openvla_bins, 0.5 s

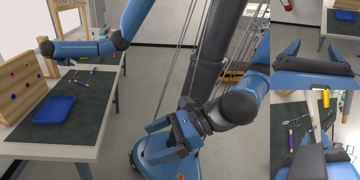R -381 -178 828, 0 0 100, 5 -100 0, 40. L 44 144 374, -84 47 27, 2 -48 88, 94. Base. Camera 489, 4 -82 -57

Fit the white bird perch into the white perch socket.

143 130 108 128 128 128 108 128 128 128 128 128 128 255 128 128 128
